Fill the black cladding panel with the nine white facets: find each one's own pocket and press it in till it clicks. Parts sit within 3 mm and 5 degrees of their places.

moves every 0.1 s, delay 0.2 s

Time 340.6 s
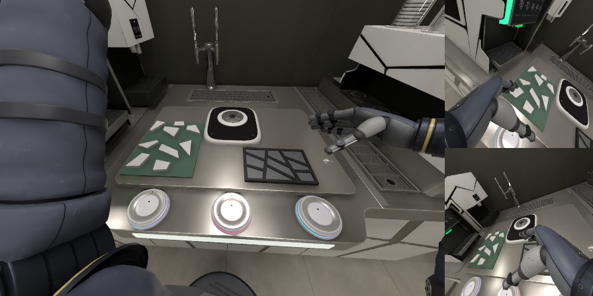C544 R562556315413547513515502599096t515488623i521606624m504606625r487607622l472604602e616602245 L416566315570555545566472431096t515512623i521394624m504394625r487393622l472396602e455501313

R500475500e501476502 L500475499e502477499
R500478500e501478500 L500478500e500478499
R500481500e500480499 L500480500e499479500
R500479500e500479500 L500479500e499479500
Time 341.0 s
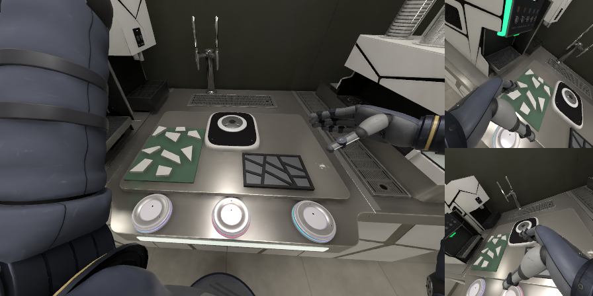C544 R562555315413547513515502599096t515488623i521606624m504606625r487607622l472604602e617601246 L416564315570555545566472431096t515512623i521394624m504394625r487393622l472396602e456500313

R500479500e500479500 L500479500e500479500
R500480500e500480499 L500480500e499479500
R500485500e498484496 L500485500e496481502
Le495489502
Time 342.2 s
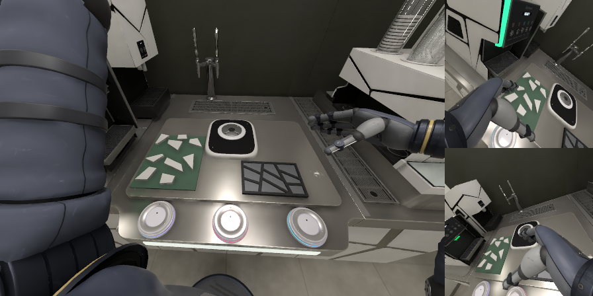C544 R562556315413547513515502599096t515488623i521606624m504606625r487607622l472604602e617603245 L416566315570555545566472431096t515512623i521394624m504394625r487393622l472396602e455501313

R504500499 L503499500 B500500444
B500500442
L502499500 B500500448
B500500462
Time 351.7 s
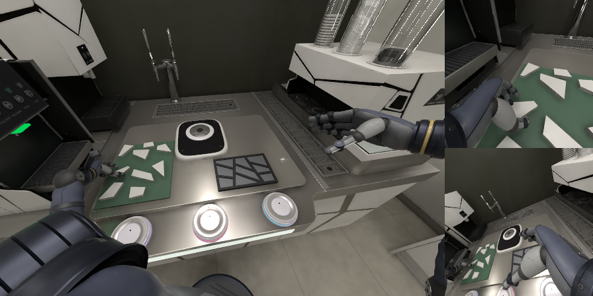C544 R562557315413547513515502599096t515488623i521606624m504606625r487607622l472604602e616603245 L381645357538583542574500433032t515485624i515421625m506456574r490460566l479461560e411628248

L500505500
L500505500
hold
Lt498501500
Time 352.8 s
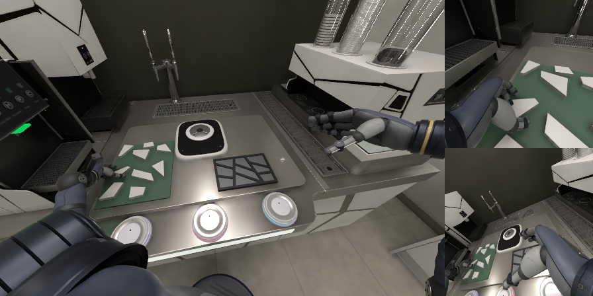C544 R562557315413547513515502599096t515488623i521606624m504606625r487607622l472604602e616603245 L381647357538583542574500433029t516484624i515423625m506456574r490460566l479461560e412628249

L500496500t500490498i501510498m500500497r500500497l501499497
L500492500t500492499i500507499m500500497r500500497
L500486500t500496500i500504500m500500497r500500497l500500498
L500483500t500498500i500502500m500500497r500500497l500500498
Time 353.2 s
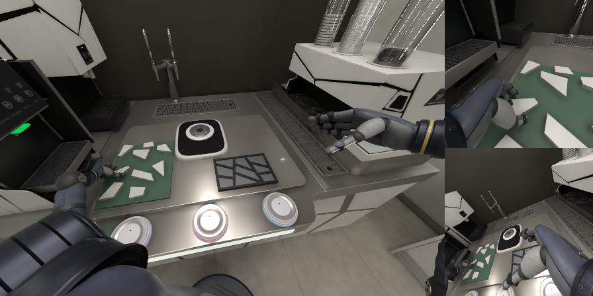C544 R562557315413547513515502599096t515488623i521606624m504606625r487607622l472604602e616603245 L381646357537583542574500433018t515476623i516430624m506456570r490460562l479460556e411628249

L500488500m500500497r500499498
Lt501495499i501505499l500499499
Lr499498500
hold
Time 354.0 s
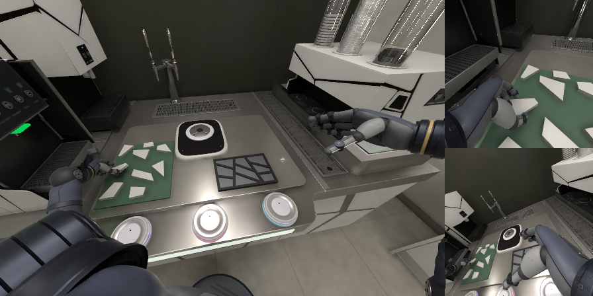C544 R562557315413547513515502599096t515488623i521606624m504606625r487607622l472604602e616603245 L382640357538583541574500433019t516477624i516429625m506456565r490458559l479459553e410627249

L546478502496508500500t500493499i500507499r500500499
L553483503495508500500t500492499i500508499m500499499r500499498l500499499
L554487503495508500500t500491498i501509498m500499498l500499498
L555489503494508500500t501489498i502511498r500499498
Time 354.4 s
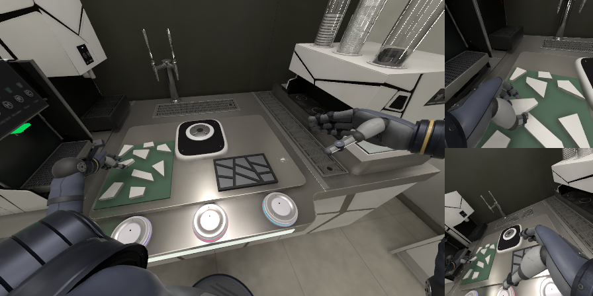C544 R562557315413547513515502599096t515488623i521606624m504606625r487607622l472604602e616603245 L398630357541585534567497426018t516476624i515430625m506456565r490458558l478459553e407625252

L555491503494509499500t501488498i502512498
L555493503495509499500m500500499
L555494503495509499500i501512497
L555495503495508499500t501488497
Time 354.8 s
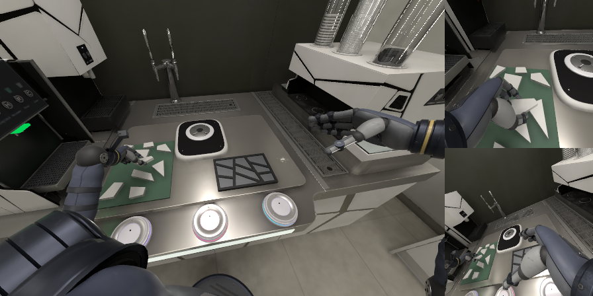C544 R562557315413547513515502599096t515488623i521606624m504606625r487607622l472604602e616603245 L421626358545587522558491419018t515476624i516430625m506455564r490457556l478458551e408625260

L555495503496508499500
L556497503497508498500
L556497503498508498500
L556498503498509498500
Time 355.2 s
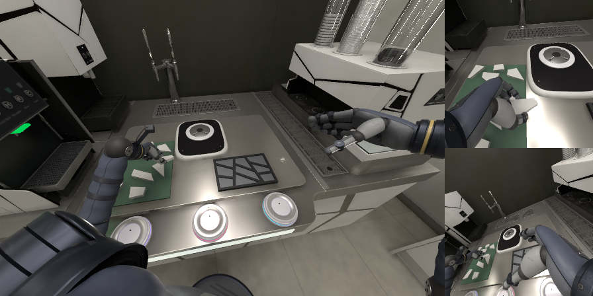C544 R562557315413547513516502599096t515488623i521606624m504606625r487607622l472604602e616603245 L445624358547587511548485413018t515476624i515430625m506455563r490457556l478458551e411625271

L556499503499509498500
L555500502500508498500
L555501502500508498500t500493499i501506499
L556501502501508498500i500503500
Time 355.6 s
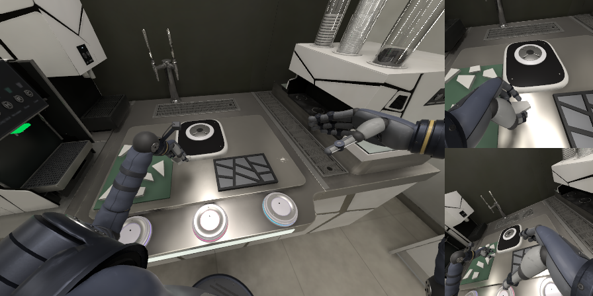C544 R562557315413547513516502599096t515488623i521606624m504606625r487607622l472604602e616603245 L469624359550586503536482409004t516466622i516440623m506455563r490457556l478458551e420627282

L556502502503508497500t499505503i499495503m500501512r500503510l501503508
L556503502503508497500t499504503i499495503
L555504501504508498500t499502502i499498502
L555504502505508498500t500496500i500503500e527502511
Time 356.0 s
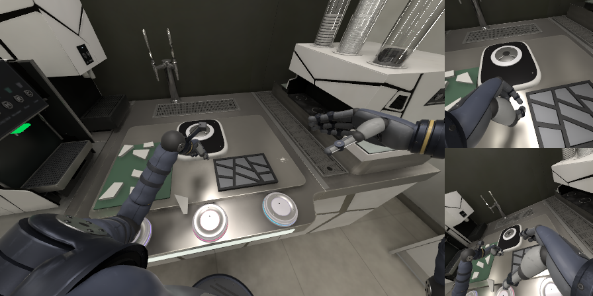C544 R562557315413547513516502599096t515488623i521606624m504606625r487607622l472604602e616603245 L493625360553585499525483405002t516465623i516440624m506457569r490460562l479461556e433628289

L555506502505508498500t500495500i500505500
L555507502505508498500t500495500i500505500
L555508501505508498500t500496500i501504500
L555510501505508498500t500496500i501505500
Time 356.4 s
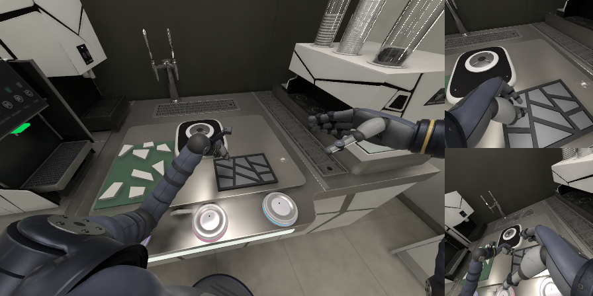C544 R562556315413547513516502599096t515488623i521606624m504606625r487607622l472604602e616603245 L517627361554584498513489401000t515463624i516442625m506456575r490460566l479461559e445629293

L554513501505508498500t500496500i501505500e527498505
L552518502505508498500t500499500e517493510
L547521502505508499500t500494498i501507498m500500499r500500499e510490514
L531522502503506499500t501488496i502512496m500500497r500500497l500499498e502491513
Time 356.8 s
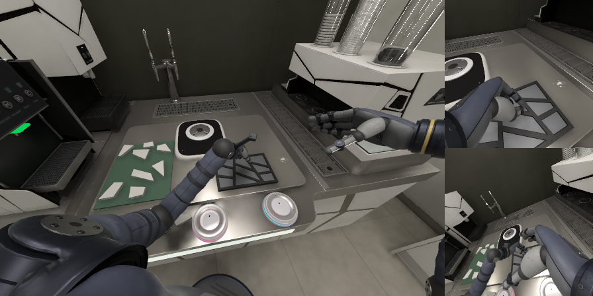C544 R562556315413547513516502599096t515488623i521606624m504606625r487607622l472604602e616603245 L541631361556583496500496400000t515459625i517446626m506456575r490460566l479461559e456628296

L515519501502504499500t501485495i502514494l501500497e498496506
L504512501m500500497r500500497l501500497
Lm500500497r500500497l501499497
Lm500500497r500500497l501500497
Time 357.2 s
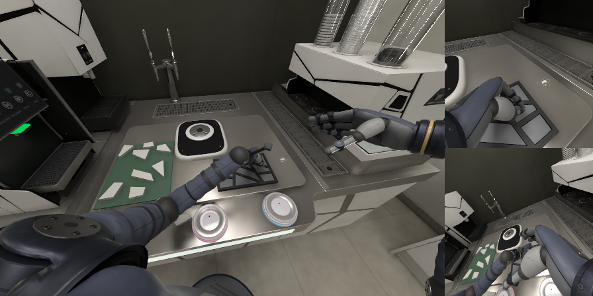C544 R562557315413547513515502599096t515488623i521606624m504606625r487607622l472604602e616603244 L553640361556583495492500400000t515458624i517448626m506456572r490460564l479461557e457626299

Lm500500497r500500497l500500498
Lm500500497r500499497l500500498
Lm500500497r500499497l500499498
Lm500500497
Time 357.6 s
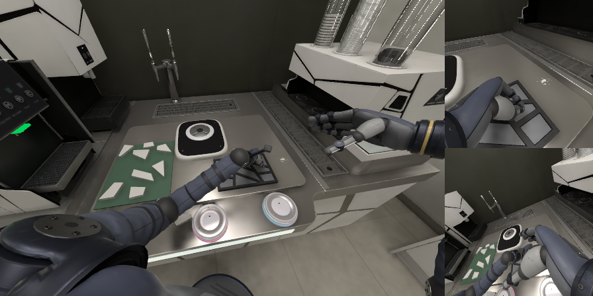C544 R562557315413547513515502599096t515488623i521606624m504606625r487607622l472604602e616603244 L553640361556582496492500400000t514458624i517448625m506456567r490460559l479461553e457626299

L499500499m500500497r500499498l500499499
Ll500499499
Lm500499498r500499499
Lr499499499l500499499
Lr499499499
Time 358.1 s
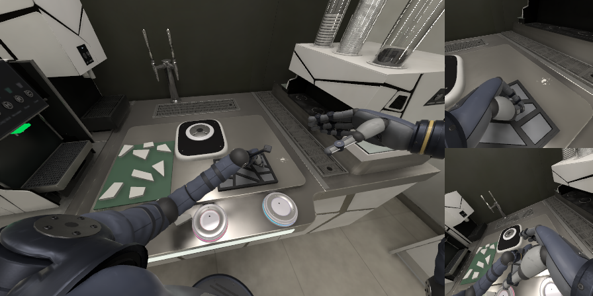C544 R562557315413547513515502599096t515488623i521606624m504606625r487607622l472604602e616603245 L552640361556582496492500400000t514458624i517448625m506455563r490458557l478459551e457626299

L500496500t502490496i502510496m500500501r500499500l500499500
L500489500t501505500i500496500m500502503r500502502l500501501
L500480500t501521501i499479501m500502508r500501505l501502505
L500473500t500526500i498475500m500501509r500501509l501502508
L500472500l501501506
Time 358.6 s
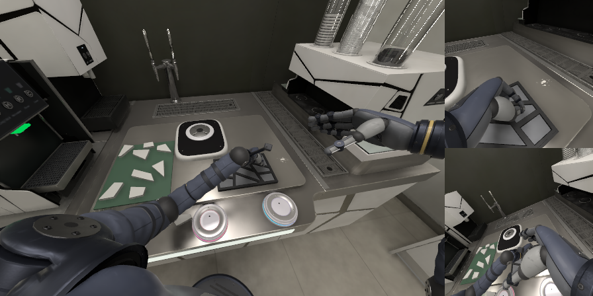C544 R562557315413547513515502599096t515488623i521606624m504606625r487607622l472604602e616603245 L552636361556582496492500400000t515463624i516442626m506457567r490459558l478459553e457625300

L500476500m500499503l500501504
L500484500m500500502
L500493500m500500501
hold
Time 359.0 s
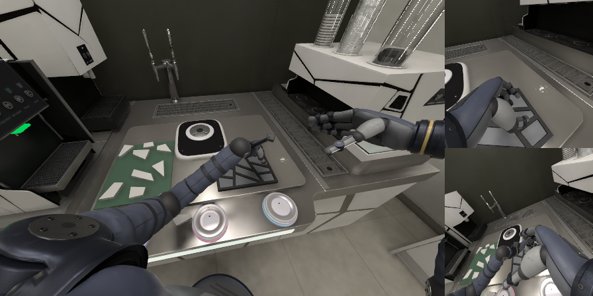C544 R562557315413547513515502599096t515488623i521606624m504606625r487607622l472604602e616603245 L552626361556582496492500400029t515484624i515422625m506457573r490459566l479461559e459623303

hold
hold
R500498500 L500498500
R500492500e500492500 L500491500e498491502
R500483500e500483500 L500482500e498482502
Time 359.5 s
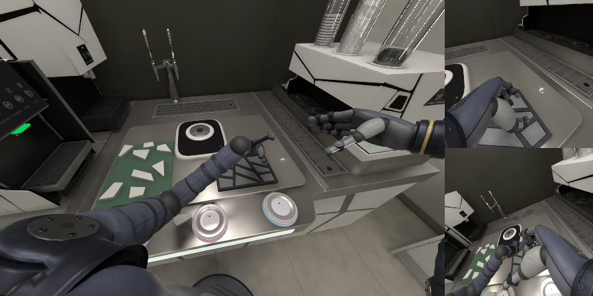C544 R562556315413547513516502599096t515488623i521606624m504606625r487607622l472604602e616603245 L552626361556582496492500400030t515484624i515422625m506457574r490459566l479461560e459622303

R499476499e500477501 L500476500e499477502
R499474499e501475502 L499474499e501477502
R500475499e501476502 L500475499e501478501
R500478500e500478501 L500478500e501479500
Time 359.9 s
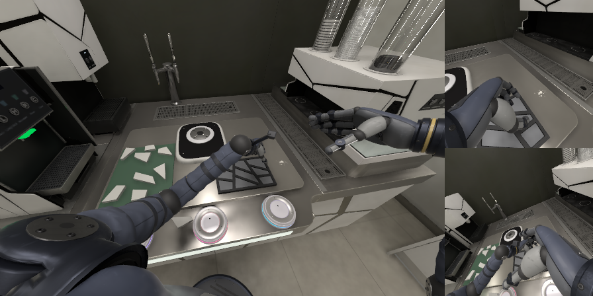C544 R562555315413547513515502599096t515488623i521606624m504606625r487607622l472604602e617602245 L552624361556582496492500400030t515484624i515422625m506457574r490459566l479461560e459622305

R500480500e500479500 L500480500e500479500
R500483500e499482498 L500484500e499480499
R500491500e498489496 L500491500e498486498
Le499495498
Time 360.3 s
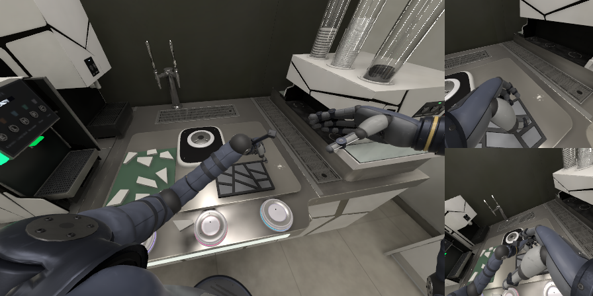C544 R562555315413547513515502599096t515488623i521606624m504606625r487607622l472604602e617602245 L552624361556582496492500400030t515484624i515422625m506457574r490459566l479461560e459622304

hold
hold
hold
L499504486498503496500t500498500i500502500
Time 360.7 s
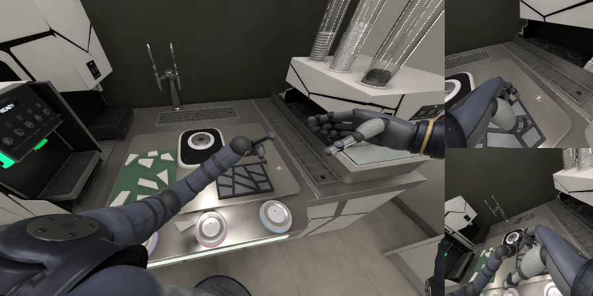C544 R562557315413547513515502599096t515488623i521606624m504606625r487607622l472604602e616603245 L552626361556582496492500400030t515484624i515422625m506457574r490459566l479461560e459622304

L497510472496506492500t501496500i501504500
L486513462496506488500t500499500i500501500
L473513460496503486500
L461512465497499488500i500499500
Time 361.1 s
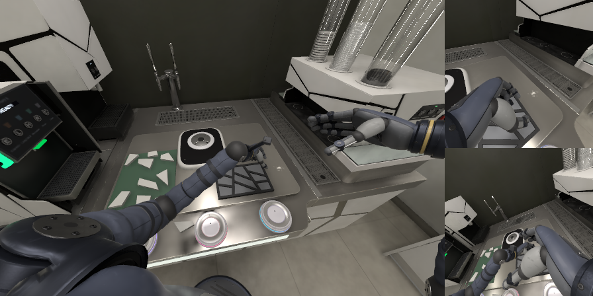C544 R562557315413547513515502599096t515488623i521606624m504606625r487607622l472604602e616603245 L550629351564576488486497401026t515482624i515425625m506457574r490459566l479461560e452627297

L453511472499495492500
L450511478500493496500
L449512480500492499500
L450513481500491502500e457494461
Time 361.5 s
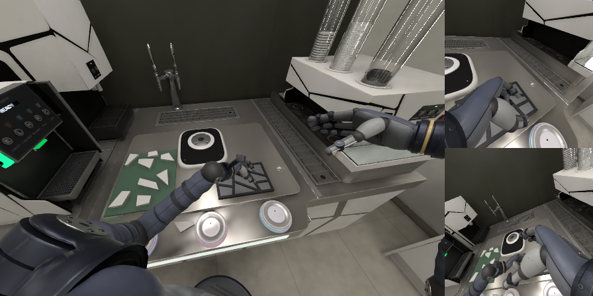C544 R562557315413547513515502599096t515488623i521606624m504606625r487607622l472604602e617603245 L532634339574567491491497400028t515483624i515424625m506457574r490459566l479461560e431632278

L450515481500491504500
L451517480500492506500
L452518480500492507500
L454520479500493508500
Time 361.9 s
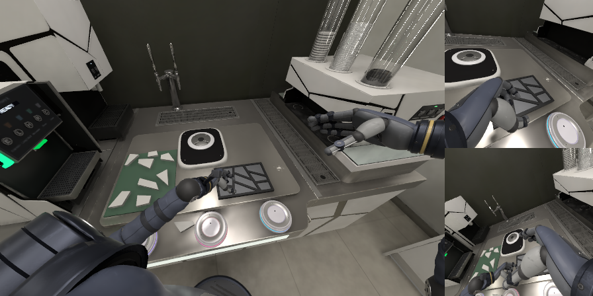C544 R562557315413547513515502599096t515488623i521606624m504606625r487607622l472604602e616603245 L511640331571570500504497400028t515483624i515424625m506457574r490459566l479461560e414629261

L455521478500493509500
L456523477500494510500
L457523477499494510500
L457524476499494510500e482475462
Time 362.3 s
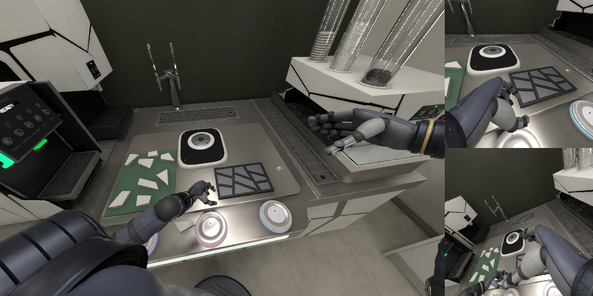C544 R562557315413547513515502599096t515488623i521606624m504606625r487607622l472604602e616603245 L491649322562579507514498401028t515483624i515424625m506457574r490459566l479461560e402621243

L458524475499495510500
L459524474499496511500
L461523475498496511500
L471518480498497509500
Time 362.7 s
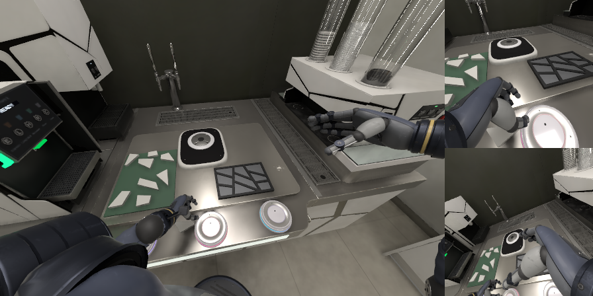C544 R562556315413547513515502599096t515488623i521606624m504606625r487607622l472604602e616603245 L472659311549587510521499402028t515483624i515424625m506457574r490459566l479461560e396609227

L481512486499498506500
L491506494
hold
L500500500500500501500
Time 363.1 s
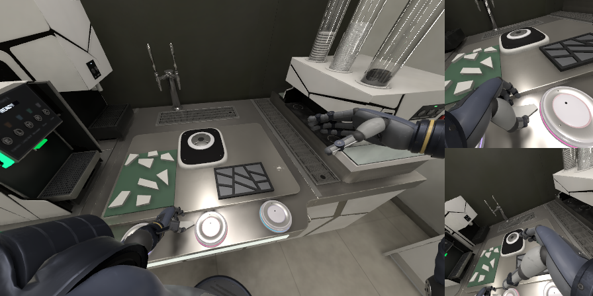C544 R562556315413547513515502599096t515488623i521606624m504606625r487607622l472604602e616603245 L463665305540591510525500403028t515483624i515424625m506457574r490459566l479461560e395604218

hold
hold
hold
L500500500
L500505500
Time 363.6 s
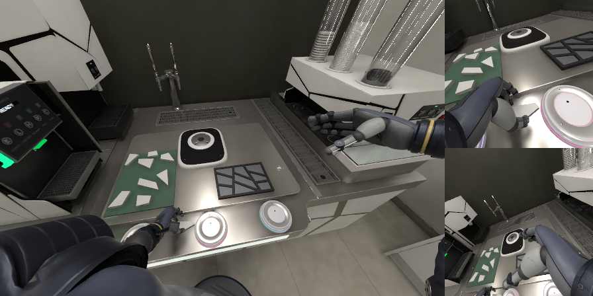C544 R562556315413547513515502599096t515488623i521606624m504606625r487607622l472604602e616603245 L463665305539591510525500403028t515483624i515424625m506457574r490459566l479461560e396604218

L500513499500498500500
L500517499500497500500e509507496
L500516499e507506498
L500512499
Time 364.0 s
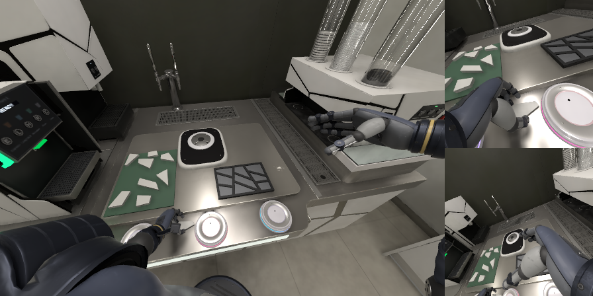C544 R562557315413547513515502599096t515488623i521606624m504606625r487607622l472604602e616603245 L462669305539591511527500404028t515483624i515424625m506457574r490459566l479461560e398606217

L499509500
L499505500
hold
hold
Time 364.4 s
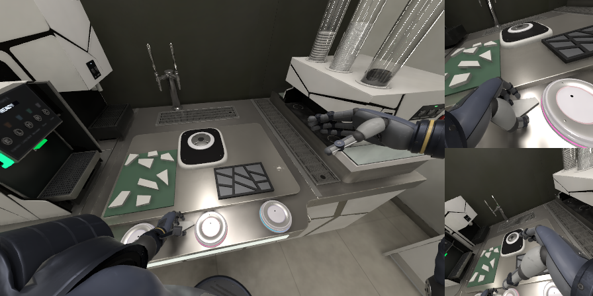C544 R562557315413547513515502599096t515488623i521606624m504606625r487607622l472604602e616603245 L462673305539591511527500404028t515483624i515424625m506457574r490459566l479461560e399607216

L500500500t500496500i500504500
Lt500495500i500505500
Li500505500
Lt500496500i500505500
Li500505500
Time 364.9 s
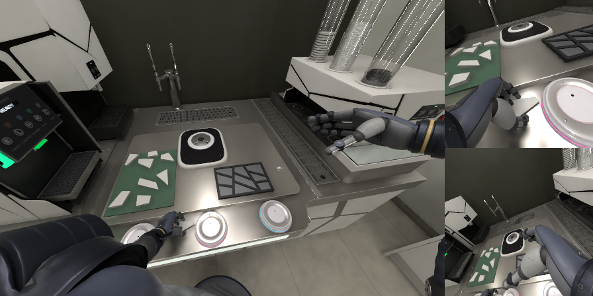C544 R562556315413547513515502599096t515488623i521606624m504606625r487607622l472604602e616603245 L462673305539591511527500404022t515480624i515428626m506457574r490459566l479461560e399607216

Lt500499500i500503499
Lt500494499i500506498m500500499r500500499l500499499
Lt500490498i501510497m500500497r500500497l501500497
L500499500t500489498i501510498l501499497
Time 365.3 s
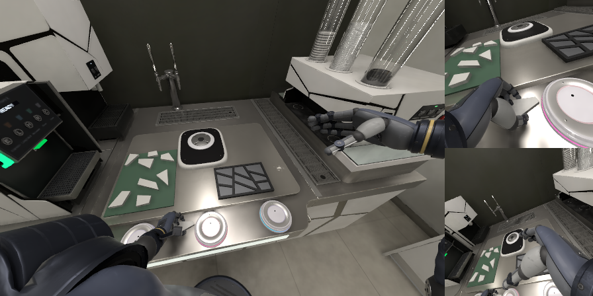C544 R562557315413547513515502599096t515488623i521606624m504606625r487607622l472604602e616603245 L462673305539591511527500404020t515479624i515430625m506457574r490459566l478461559e399607216

L500496500t501488498i502511498m500500497r500500497
L500493500m500500497r500500497l501500498
L500488500t501488498i501512498m500500497l500500498
L500484500i501512497m500500497r500500497l500500498
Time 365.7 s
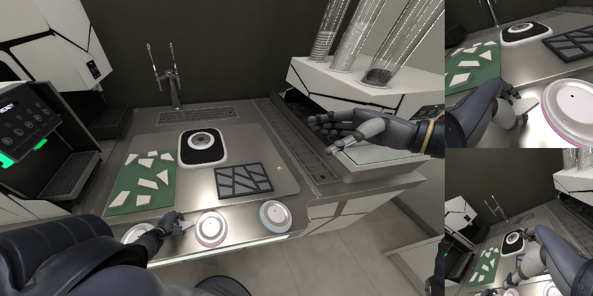C544 R562557315413547513515502599096t515488623i521606624m504606625r487607622l472604602e616603245 L462672305539591511527500404019t515478624i516431625m507457570r490459562l479460556e399607216

L500483500t501487497m500500497l500500498
L501484500m500500497r500499497l500499498
L500490500m500500497l500499498
hold
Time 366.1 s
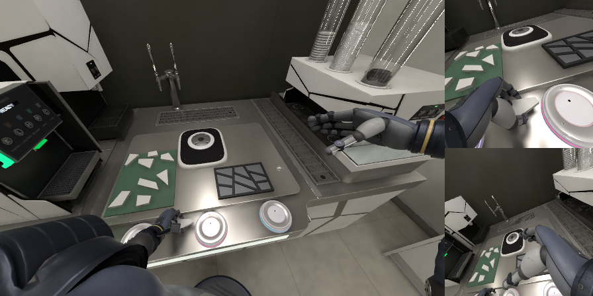C544 R562556315413547513515502599096t515488623i521606624m504606625r487607622l472604602e616603245 L462665305539591511527500404019t515477624i515431625m507457566r490459559l479460553e397605217

L500500500m500499498r500499498l500499498
hold
L501498501
L507489507498501498500
L514479514497502495500
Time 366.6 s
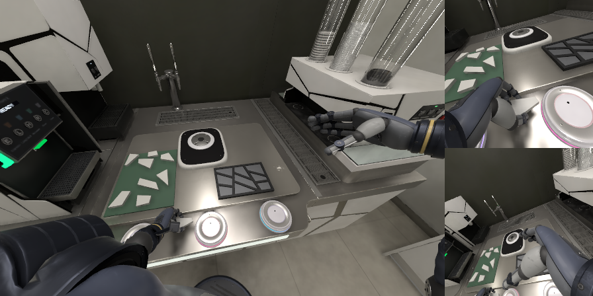C544 R562556315413547513515502599096t515488623i521606624m504606625r487607622l472604602e616603245 L462664305539591511527500404019t515477624i515431625m507456563r490458556l478459551e397605217

L524477525495504492500e487512548
L532481534493505489500e492518562
L537485538492505487500e500520566
L538488539492504486500e507519561
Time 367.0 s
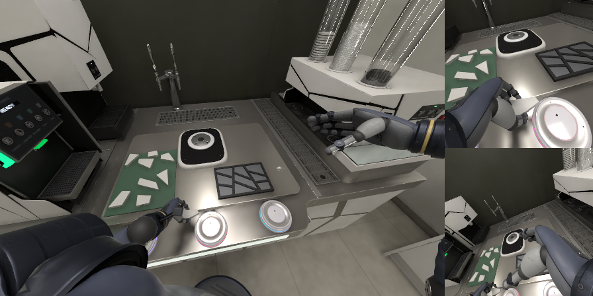C544 R562557315413547513516502599096t515488623i521606624m504606625r487607622l472604602e616603245 L473656314549587503522491403019t515477624i515431625m507456563r490458556l478459551e393610235

L539490538493504487500
L540492537494505488500
L541493537496505490500
L541494537498504492500
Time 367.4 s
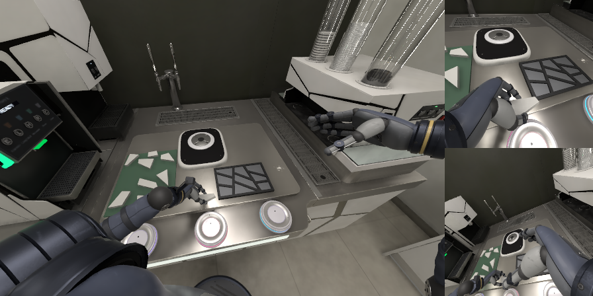C544 R562557315413547513516502599096t515488623i521606624m504606625r487607622l472604602e616603245 L490651330564576490512477403019t515477624i515431625m507456563r490458556l478459551e399618260

L542495537500504495500
L543495535502504498500
L545495533504504502500
L547496532505504505500
